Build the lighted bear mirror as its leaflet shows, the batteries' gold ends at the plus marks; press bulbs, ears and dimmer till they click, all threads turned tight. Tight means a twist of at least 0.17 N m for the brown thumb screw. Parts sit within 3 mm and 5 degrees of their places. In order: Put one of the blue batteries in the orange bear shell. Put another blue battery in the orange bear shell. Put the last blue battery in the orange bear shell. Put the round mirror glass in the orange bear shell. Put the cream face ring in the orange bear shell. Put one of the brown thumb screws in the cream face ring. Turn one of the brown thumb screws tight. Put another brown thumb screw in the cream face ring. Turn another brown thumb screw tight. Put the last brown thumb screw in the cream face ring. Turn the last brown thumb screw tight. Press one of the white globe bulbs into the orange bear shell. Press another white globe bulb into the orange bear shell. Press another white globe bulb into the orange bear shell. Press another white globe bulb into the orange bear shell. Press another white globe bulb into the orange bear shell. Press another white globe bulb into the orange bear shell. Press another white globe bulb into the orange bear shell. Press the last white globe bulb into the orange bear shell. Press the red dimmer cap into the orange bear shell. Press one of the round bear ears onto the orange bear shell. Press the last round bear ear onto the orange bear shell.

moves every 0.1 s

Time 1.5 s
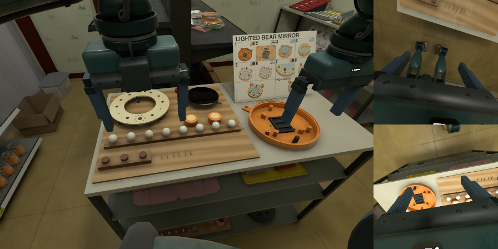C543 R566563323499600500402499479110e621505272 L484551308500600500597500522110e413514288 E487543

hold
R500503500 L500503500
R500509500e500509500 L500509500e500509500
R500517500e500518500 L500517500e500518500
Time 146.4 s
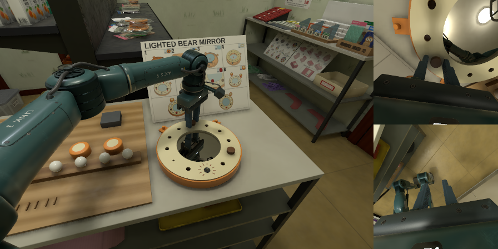C539 R597576274500600500594500465030e634532209 L506601376500600500448500415028e448544328 E517539

L500500500500486500500
hold
L500500500500504500495
L500500500500526500500
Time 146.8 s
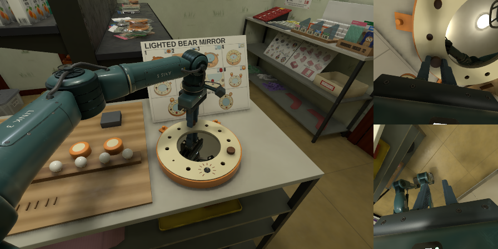C539 R597576274500600500594500465030e634532209 L506601376500600500446500416024e448544328 E517539

L500500500500548500500
L500500500500558500500
L500500500500559500500
L500500500500561500500
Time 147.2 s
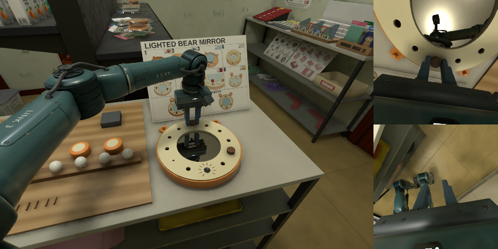C539 R597576274500600500594500465030e634532209 L506601376501600500401501485024e448544328 E517539

L501500500500561501500
L501500500500561501500
L501500500500560500500
L501500500500561500500
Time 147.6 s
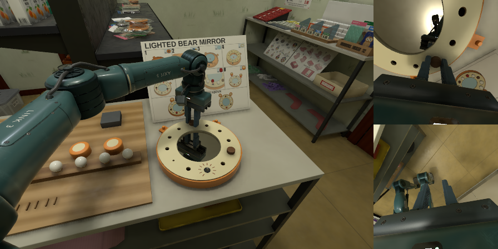C539 R597576274500600500594500465030e634532209 L506601376501600500426500567024e448544328 E517539

L501500500500561500500
L501500500500561500500
L501500500500560500500
L501500500500560500500
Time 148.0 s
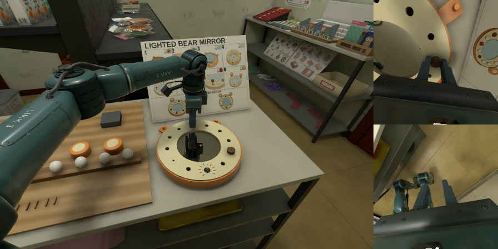C539 R597576274500600500594500465030e634532209 L506601376501600500507500600024e448544328 E517539

L501500500500561500500
L501500500500560500500
L501500500500560500500
L501500500500560500500
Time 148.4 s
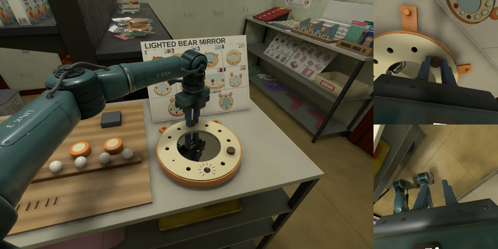C539 R597576274500600500594500465030e634532209 L506601376501600500582500557024e448544328 E517539

L501500500500561500500
L501500500500561500500
L501500500500561500500
L501500500500560500500
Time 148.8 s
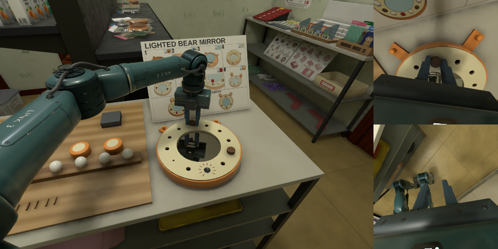C539 R597576274500600500594500465030e634532209 L506601376501600500596499471024e448544328 E517539

L500500500500556500500
L500500500501536500500
L500500500501513500500
hold
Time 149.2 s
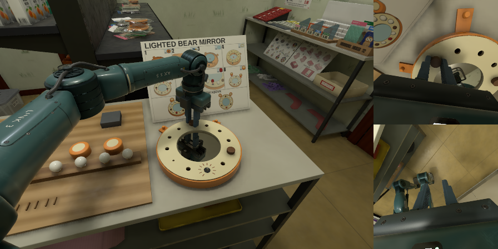C539 R597576274500600500594500465030e634532209 L506601376501600500575499434024e448544328 E517539

hold
L500500500500500500510
hold
hold
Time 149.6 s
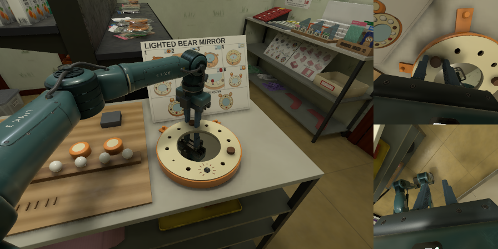C539 R597576274500600500594500465030e634532209 L506601376501600500575499434034e448544328 E517539

hold
L500500500500496501500
L500500500500475500500
L500500500500452500500
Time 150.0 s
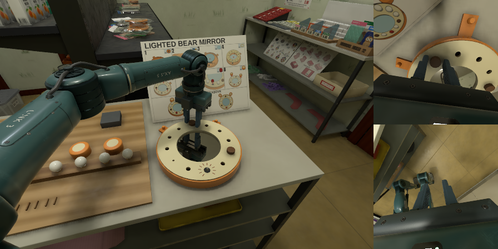C539 R597576274500600500594500465030e634532209 L506601376501600500589500454034e448544328 E517539

L500500500500442500500
L500500500500440500500e502497501
L500500500500440499500
L500500500500439499500
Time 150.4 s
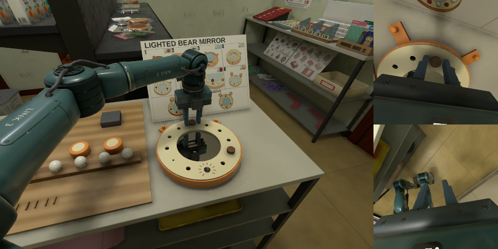C539 R597576274500600500594500465030e634532209 L506600376501600500591499541034e448543328 E517539

L500500500500439500500
L500500500500440500500
L500500500500439500500
L500500500500439500500
